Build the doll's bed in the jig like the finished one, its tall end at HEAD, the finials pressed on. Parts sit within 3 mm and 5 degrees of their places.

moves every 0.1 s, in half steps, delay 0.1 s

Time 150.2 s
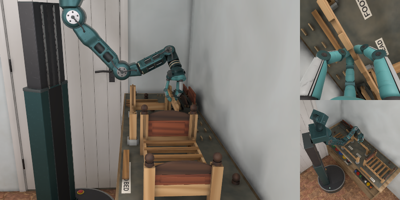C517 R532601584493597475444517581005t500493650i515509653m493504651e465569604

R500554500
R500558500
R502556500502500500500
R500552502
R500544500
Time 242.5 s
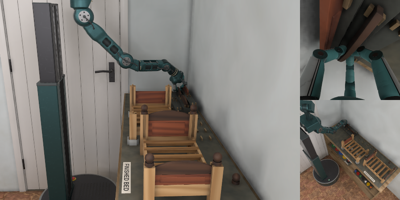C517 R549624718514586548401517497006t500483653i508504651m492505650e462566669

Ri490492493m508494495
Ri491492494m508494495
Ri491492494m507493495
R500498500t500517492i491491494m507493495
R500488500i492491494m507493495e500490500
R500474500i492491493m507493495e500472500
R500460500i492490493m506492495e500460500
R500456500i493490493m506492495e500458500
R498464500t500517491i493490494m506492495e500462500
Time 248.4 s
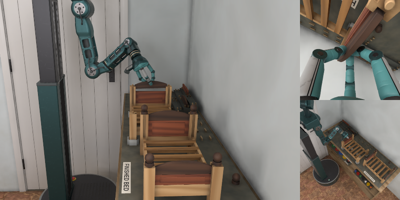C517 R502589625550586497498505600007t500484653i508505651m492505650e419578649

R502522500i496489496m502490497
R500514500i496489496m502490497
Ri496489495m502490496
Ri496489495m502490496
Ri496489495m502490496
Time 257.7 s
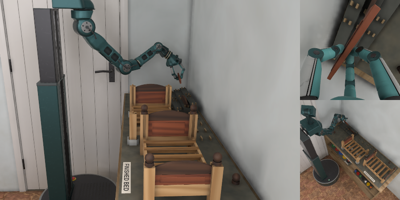C517 R547599707532595500405532503007t500478653i506504652m494503652e460579679

R474452384502530504500
R474458382502530504500
R474460382502530504500
R474464378502532504500
R474468376502532504500
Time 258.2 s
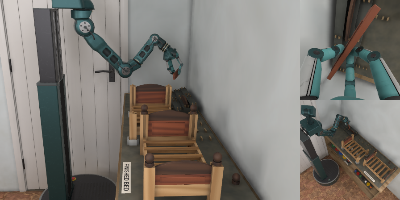C517 R539586676529596495409529529007t500478653i506504652m494503652e461581669

R474472378502532504500
R474474378502532504500
R472476378502532504500
R472478378502530504500
R472480378502530504500
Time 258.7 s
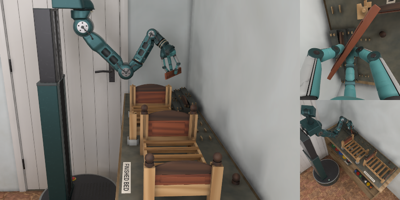C517 R532578643523597490420525555007t500478653i506504652m494503652e465580655

R472482378502532504500
R472486378502532504500
R472488380502530504500
R472490378502530504500
R472492378502532504500
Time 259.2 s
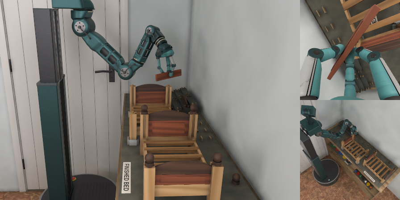C517 R525574613517598487437521575007t500478653i506504652m494503652e468576638

R472496378502532504500
R472500378500532504500
R472506378500530504500
R472512380502530502500
R474520380502530502500
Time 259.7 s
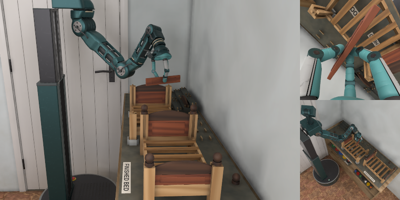C517 R516574576508599486463516592007t500478653i506504652m494503652e467571620

R474530382502530502500
R474546390500528502500
R478558404500524502500
R487560434500518502500
R493556464498510500500
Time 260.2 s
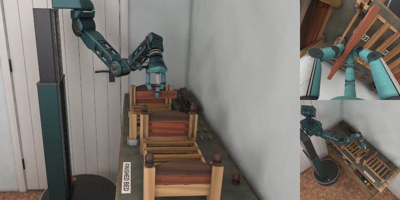C517 R509584546502599487488513599007t500478653i506504652m494503652e462565605

R498534488
R500512500
R502498502500500500500
R500498502500500500500
R500500502
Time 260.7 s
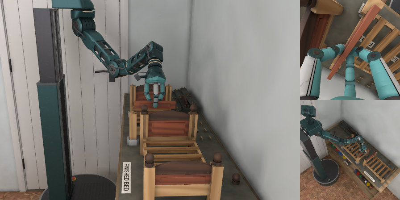C517 R508592541501599487493513599007t500478653i506504652m494503652e461566604

R502512504498498506500
R506520506496498510500
R504518506
R500514504
R502512500500500500500
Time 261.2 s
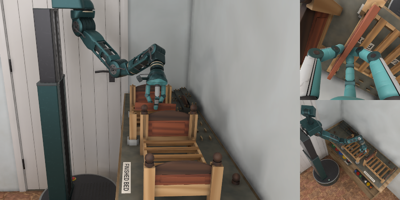C517 R508595542497599485491514599007t500478653i506504652m494503652e461567606

R502510500
R504506500
R504508502500500498500
R502510502500500494500
R498510500500500492500
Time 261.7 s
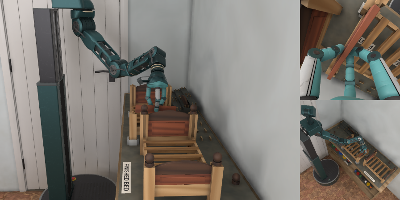C517 R509598542497599485492514599007t500478653i506504652m494503652e461567606

R498506500500500494500
R498502500
hold
hold
R500516500
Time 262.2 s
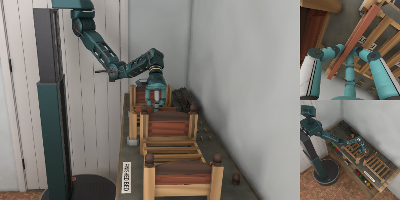C517 R509599542502599485492515599007t500478653i506503652m494503652e459570607

R498532500
R498542500502500498500
R498544500
R498540500
R500530500
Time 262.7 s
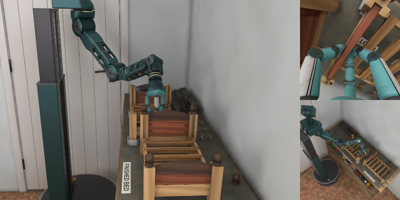C517 R509607542502599486492514599007t500478653i506503652m494503652e458572608

R500522500
R500518502
R500510500
hold
hold
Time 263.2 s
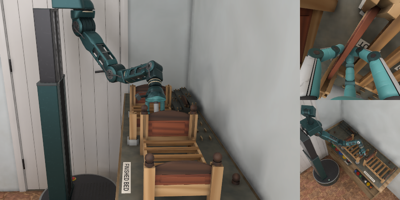C517 R509614542502599486492514599007t500478653i506503652m494503652e457574609

Rt500508497i492496495m508495495
Rt500501500i499500500m501500500
Rt500499500i501500500m499500500
Rt500499500i501501500m499501500
Rt500499499i502501499m498501499
Rt500498499i502501499m498501499
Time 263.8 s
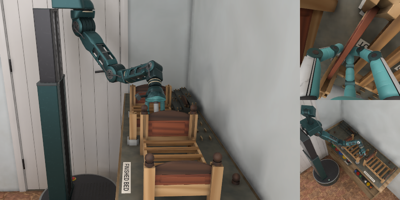C517 R509614542502599486492514599012t500475653i508505652m493504653e457574609

Rt500492499i511507500m488507500
Rt500489500i516509501m482510500
Rt500494500m486508501
Rt500499500
R500488500t500504500
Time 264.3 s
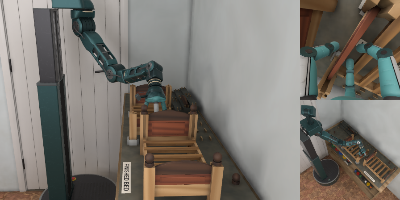C517 R509614542502599486492514599041t500466653i523513652m477513652e457574608

R500468500t500505500
R502442508t500505500i498499500m502499500
R508420520502498498500t500505500
R517412544504494496500t500502499i498499499m503498499
R527420574506490496500t500506498i492495497m508495497
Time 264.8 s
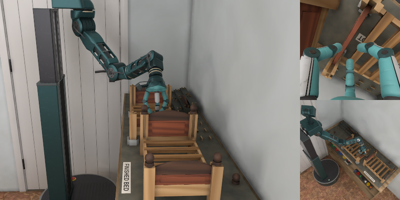C517 R510600545504599487491513599036t500473652i523513652m477513653e459571608

R538436595506486494500t500501500i498499500m502499500
R542450605508486494500t500505499i494497498m506497498
R542464611510486494500t500499501i503502501m496502501
R544474613510486492500i503502501
R544484615510484492500
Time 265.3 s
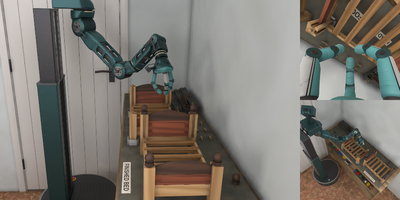C517 R520585572511599494480508598028t500476652i519511651m481511651e465571616

R544490615510484492500i502501501m498501501
R544496615510484492500
R544502615510484492500
R544508615510484492500
R546512613510486492500
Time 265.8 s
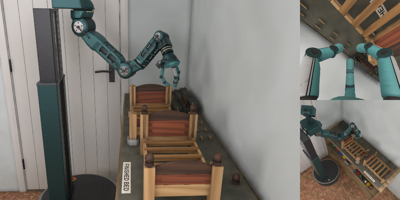C517 R533584604519598505466502594033t500475652i522512652m478513652e469573630

R544518613510486492500
R544524613508484492500
R544528611508484492500
R544532611510486492500
R542540609510486492500
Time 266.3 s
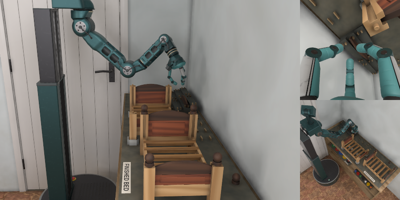C517 R545590635525596515453498588033t500475652i522512652m478513652e470575644

R540548605508486492500
R538558599508486492500
R535568591508488492500
R527570570506490492500
R517564542
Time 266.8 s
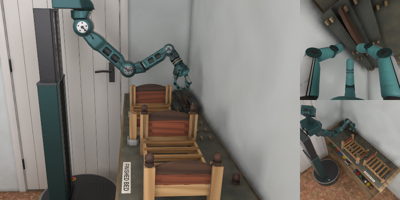C517 R555605663528592525442495581033t500475652i522512652m478513652e469577655

R506548518502498498500
R502522504
hold
R500498498
hold
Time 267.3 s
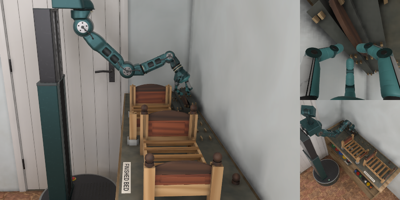C517 R557614666529592527441495580033t500475652i522512652m478513652e467578657

hold
R500522500t500502500i498499500m502499500
R500544500t500504500i496498500m504498500
R500546500t500504500m504498500
R500534500500500498500t500504500i496498500m504497500
R500518500t500504500i496498500m504497500
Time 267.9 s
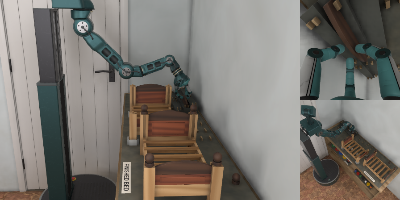C517 R557619666529592527441495580028t500478652i519511652m480511652e465580657

Rt500504500i496498500m504497500
Rt500504500i496497500m505497500
Rt500504500i500500499m505497500
R496500498t500504500i500500499m505497499
R492500498t500504500m506497499
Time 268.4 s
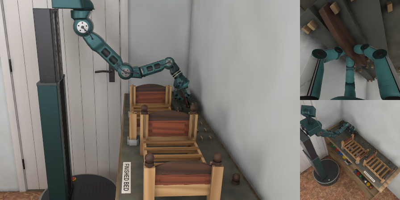C517 R557623666530592527440496580017t500484652i516509653m486508653e465580657

R490500498t500504500m505497499
R492500500t500504500m505497500
R494500500t500504500m505497500
Rt500499500m506497499
Rt500505497i494496497m507496495
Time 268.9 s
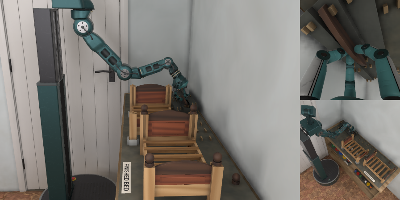C517 R555622666530591527441496580011t500489653i517510652m491505654e463582657

Rt500510495i488493494m513493491
Rt500513493i484491491m517490487
hold
R496496498i484491491m516491489
R496478498t500510495
R496456496
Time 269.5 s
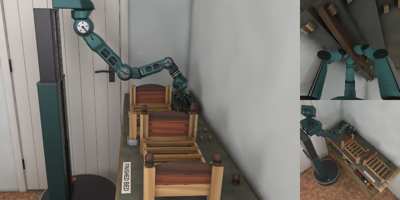C517 R556622666530591527440496580005t500492651i515509651m494504652e463582657

R496434480502506500500t500510494m514492490
R497432458502512502500t500508496i486492493m512494493
R499436428502522504500t500506497i488494495m509495495
R498444402504530506500i488493494
R494452390506534508500m509495495
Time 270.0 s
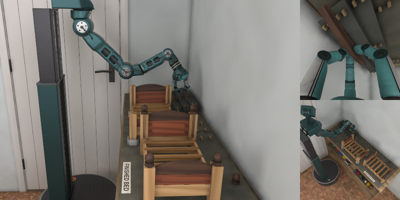C517 R555609660531591526446495584005t500493651i516509652m494503652e467579654

R488456386506536508500m511494493
R484462386504538506500
R480466384504538506500
R476470384504538508500
R474472384504538508500
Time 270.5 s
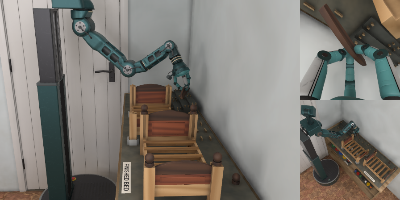C517 R551596626534592519481487597005t500493651i516509652m494503652e472573641

R470474386504538506500
R464476387504540506500
R460478389504540508500
R458478389506540508500
R452480391506538506500
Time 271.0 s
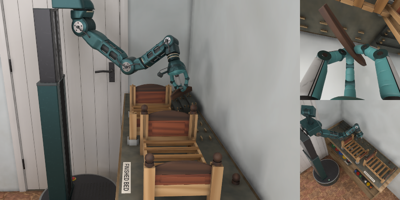C517 R544590598534593512514483597005t500493651i516509652m494503652e473566625

R448482391504538506500
R446486393504540508500
R442486395504540508500
R436488397504538508500
R434490399504538506500
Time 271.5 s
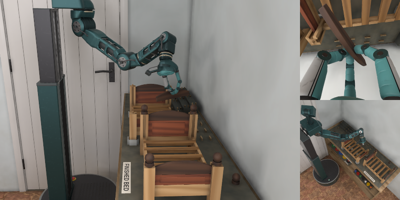C517 R528585565530595504553480582005t500493651i516509652m494503652e471557609

R432496403504538506500
R433504409504536506500
R447518431504528506500
R463530455502518504500t500507496i487492493
R484522480500508502500t500508495i485492492m513493491
